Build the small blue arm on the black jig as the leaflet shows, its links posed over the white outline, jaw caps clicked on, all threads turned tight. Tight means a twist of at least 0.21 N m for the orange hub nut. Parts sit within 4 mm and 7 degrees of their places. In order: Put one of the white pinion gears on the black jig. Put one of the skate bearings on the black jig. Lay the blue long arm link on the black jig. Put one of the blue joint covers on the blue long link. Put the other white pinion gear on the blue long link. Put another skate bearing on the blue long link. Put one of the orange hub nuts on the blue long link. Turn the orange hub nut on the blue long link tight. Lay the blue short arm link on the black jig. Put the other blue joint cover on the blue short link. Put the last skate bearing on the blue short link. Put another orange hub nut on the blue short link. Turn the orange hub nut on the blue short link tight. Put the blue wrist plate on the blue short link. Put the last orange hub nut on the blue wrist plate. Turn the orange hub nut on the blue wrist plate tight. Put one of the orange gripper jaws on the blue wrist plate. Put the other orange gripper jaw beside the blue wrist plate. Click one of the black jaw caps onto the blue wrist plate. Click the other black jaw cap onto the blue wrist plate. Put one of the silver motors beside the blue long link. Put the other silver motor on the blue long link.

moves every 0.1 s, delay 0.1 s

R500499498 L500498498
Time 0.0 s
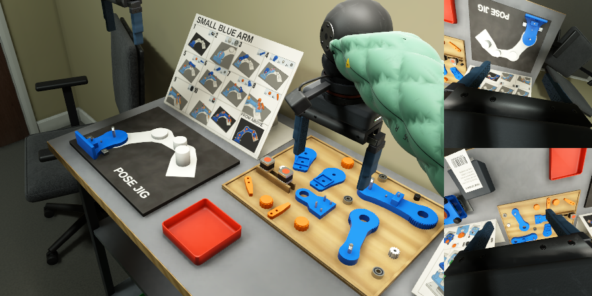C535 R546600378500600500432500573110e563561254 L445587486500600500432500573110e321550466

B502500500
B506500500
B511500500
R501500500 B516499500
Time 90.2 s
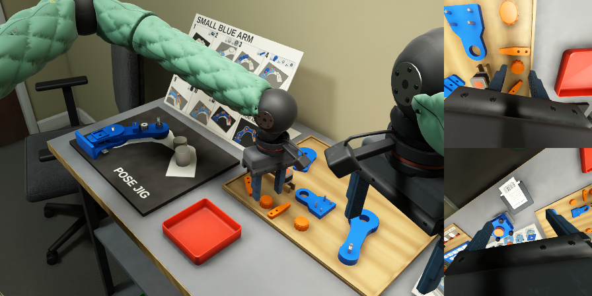C535 R551593332500600500458500591110e574568212 L529656424500600500409500458046e421568483

L499511501
L499509500
L498506500
Le504504499
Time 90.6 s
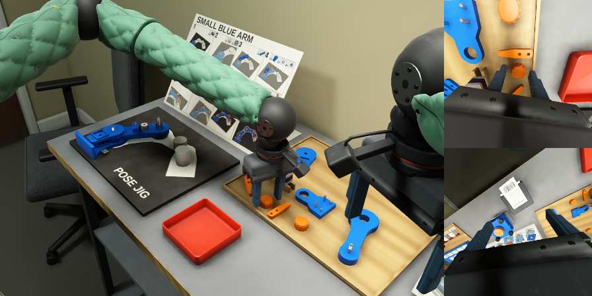C535 R551593332500600500458500591110e574568212 L529660424500600500409500458046e422571483

hold
hold
L499499499500500500460
L499499500500500500460
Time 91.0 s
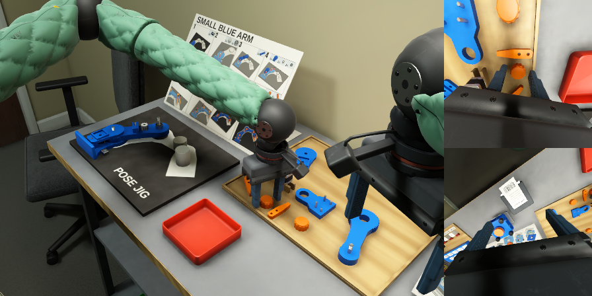C535 R551593332500600500458500591110e574568212 L529661424500600500409500458046e422571483

L499499500500500500460
L499499500500500500460
hold
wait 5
L498496500
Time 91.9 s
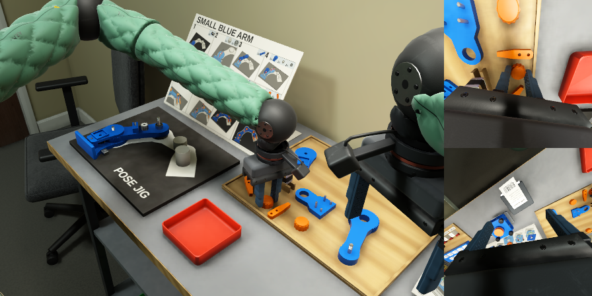C535 R551593332500600500458500591110e574568212 L529661424500600500409500458029e422571483

L497491501
L492480504500499499500
L485470508500498499500e485487504
L474464515499496500500e473483507
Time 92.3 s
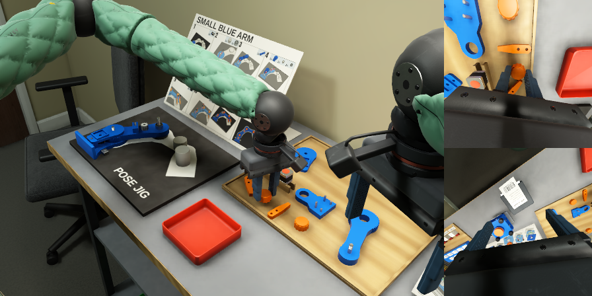C535 R552593332500600500458500591110e574568212 L527655426500600500410500457029e419569483

L463463522499493500500e462484509
L454472528500492500500e452490511
L449481532500491501500e446497512
L448491532500491501500e446503510
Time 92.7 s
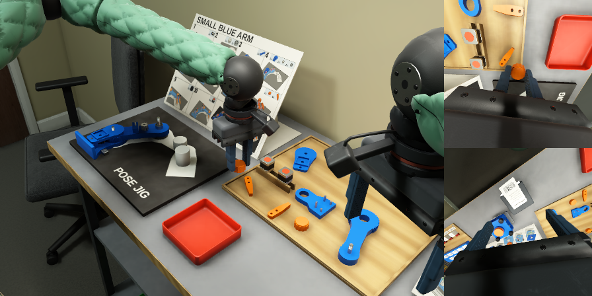C535 R551593332500600500458500591110e574568212 L510642436501600500415501448029e400561488

L446496533500490501500e442504508
L447499532500490501500e444506505
L447500532500491500500e441510503
L447499531500491500500e441512500
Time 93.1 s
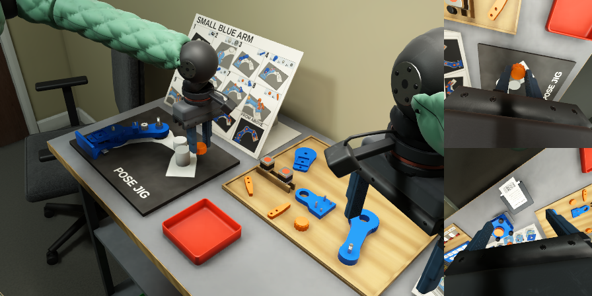C535 R551593332500600500458500591110e574568212 L487641450500600500423500436029e373562491

L447499532500491501500e441510497
L446499533500490501500e443510493
L446499533500490501500e443514491
L448499532500491500500e445515488
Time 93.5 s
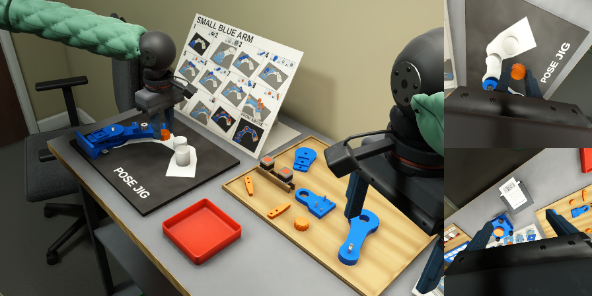C535 R551593332500600500458500591110e574568211 L464641465500600499434500425029e344567490

L447499533500491500500e445515485
L449499531500491500500e449514483
L452499528501491501500
L460500523501493501500
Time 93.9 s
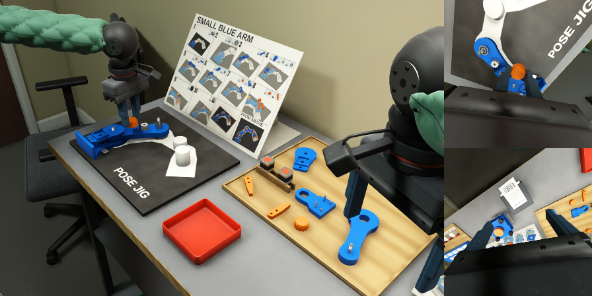C535 R551593332500600500458500591110e574568212 L442641479501600499445500417029e318574483

L469500519500495501500
L479504513500496501500
L487507507
L494509503501499500500
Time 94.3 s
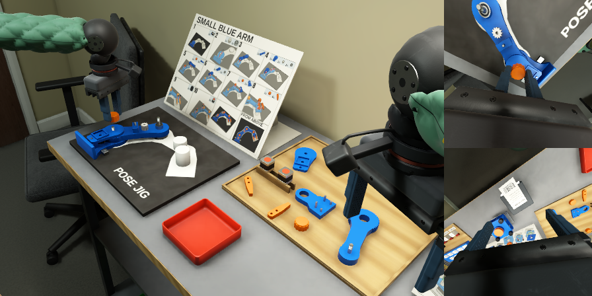C535 R551593332500600500458500591110e574568212 L429643487500600499451499413029e304579476

L498509500
L499506499
L499502499
hold
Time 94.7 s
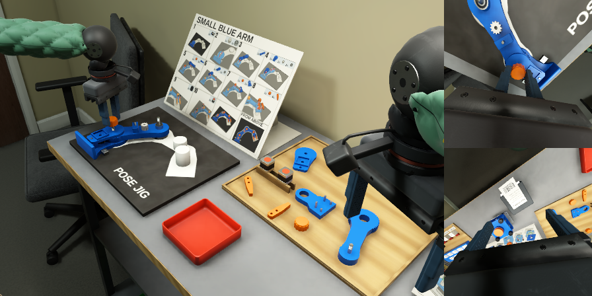C535 R551593332500600500458500591110e574568212 L428647487500600500452500413029e303581476

hold
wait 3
L501498498
hold
hold
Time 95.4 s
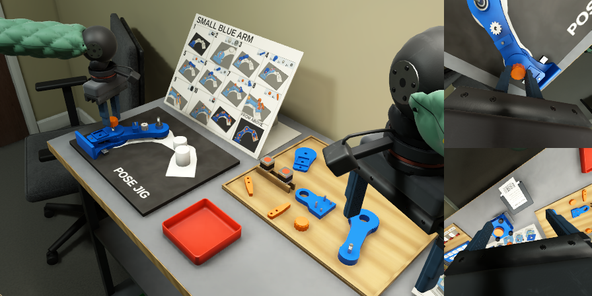C535 R551593332500600500458500591110e574568212 L428647487500600500452500413029e303581476

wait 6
L500499499
L499501499
L499502499
L499502499
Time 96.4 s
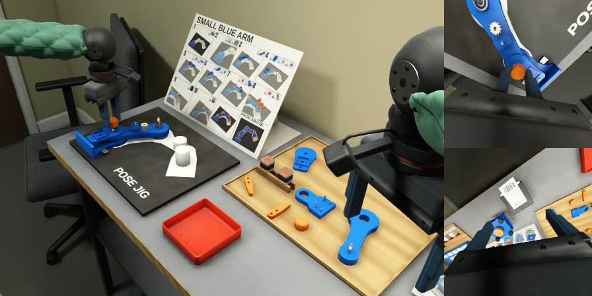C535 R551593332500600500458500591110e574568212 L428647487500600500452500413029e303581476

L500503499
L500503499
L500503499
L500503499
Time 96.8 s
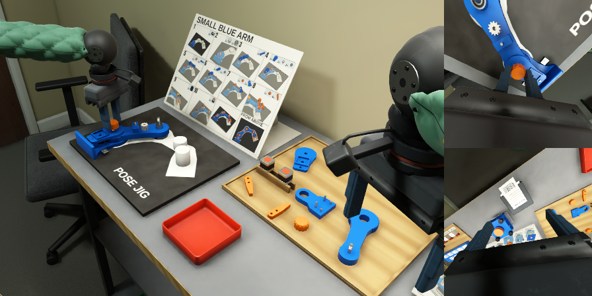C535 R551593332500600500458500591110e574568212 L428649487500600500452500413029e303581476

L500503499
hold
L500498499
hold
hold
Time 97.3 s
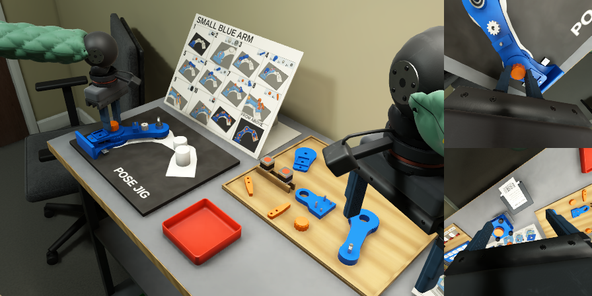C535 R551593332500600500458500591110e574568212 L428650487500600500452500413029e303581476

hold
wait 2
L500499499500513499500
L500499499500528499500
L500500499500541500500
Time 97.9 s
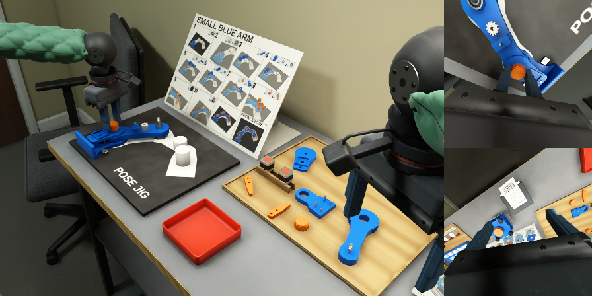C535 R551593332500600500458500591110e574568212 L428650487500600500445500417029e303582476

L500500499500550500500
L500500499500553499500e505497502
L500500499500554500500
L500500499500555500500
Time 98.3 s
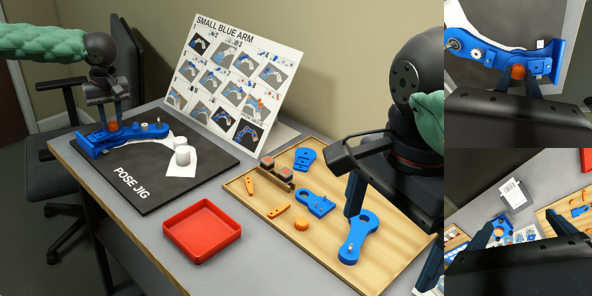C535 R551593332500600500458500591110e574568212 L428650487500600500404500472029e303582476

L500500499500553499500
L500500499500553500500e505498503
L500500499500554500500
L500500499500555499500
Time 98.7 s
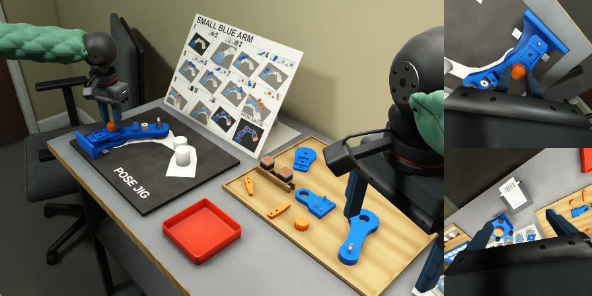C535 R551593332500600500458500591110e574568212 L428650487500600500414500551029e303582476

L500500499500554499500
L500500499500554500500e506497503
L500500499500554499500
L500500499500554499500
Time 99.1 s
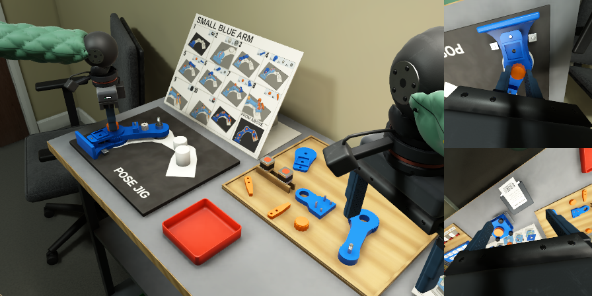C535 R551593332500600500458500591110e574568212 L428650487500600500481500598029e303582476

L500500499500555499500
L500500499500554500500e504497502
L500500499500555500500
L500500499500555499500
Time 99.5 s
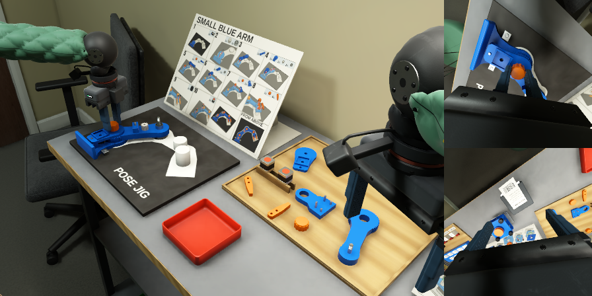C535 R551593332500600500458500591110e574568212 L428650487500600500559500581029e303581476

L500500499500554499500
L500500499500554500500e504498503
L500500499500554500500
L500500499500555499500
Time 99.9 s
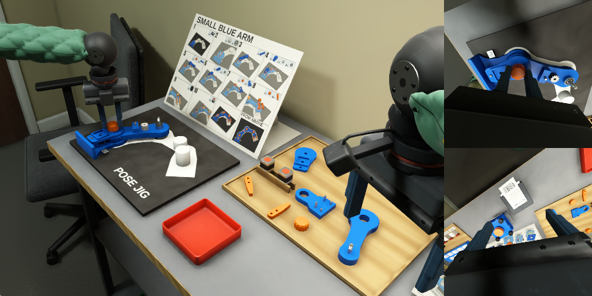C535 R551593332500600500458500591110e574568212 L428650487500600500599500512029e303582476

L500500499500554499500e505497502
L500500499500554500500
L500500499500549499500
L500500499500543499500
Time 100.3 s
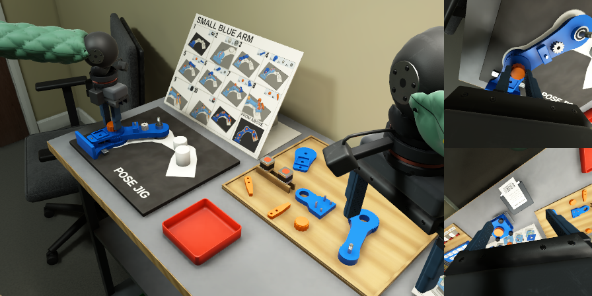C535 R551593332500600500458500591110e574568212 L428650487500600500576500435029e303581476

L500500499500531499500
L500500499500519499511
L500500499500510500500
hold
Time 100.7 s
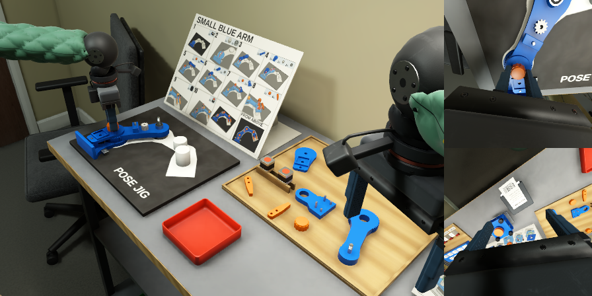C535 R551593332500600500458500591110e574568212 L428650487500600500537500407032e303582476

hold
L499498498500499499500
L499497498500489499500
L499496499500475500500e503497502
